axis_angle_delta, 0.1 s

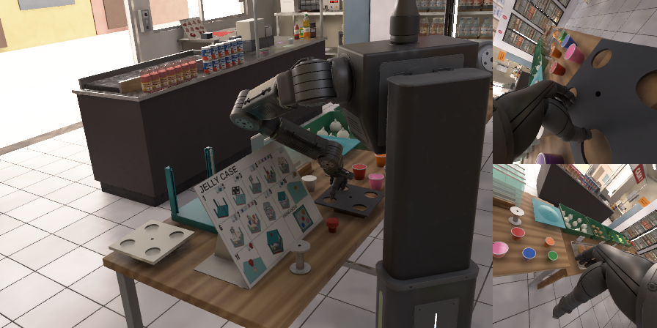R 421 -342 293, 0 0 -100, 100 -1 0, 81, tips 13 -10 103, 18 89 104, 3 90 105, -11 90 102, -24 88 86. L 410 38 46, 15 16 -98, -70 71 1, 53, tips 13 -6 105, 17 -72 105, 3 -72 105, -11 -67 102, -23 -67 92. Base. Camera -1003 533 763, 92 -13 -37, -17 -98 -8

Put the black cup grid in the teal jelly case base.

right position: 0.0 0.0 0.0
left position: 0.7 0.9 4.1; rotation: -0.17 0.05 -0.98 2.5; gripper: 3.9; thumb: 0.2 -3.4 -0.7; index: 0.0 2.0 -0.3; middle: 0.0 1.1 -0.2; ring: 0.0 0.5 -0.1; little: 0.0 0.0 0.0
base: 0.0 0.0 0.0
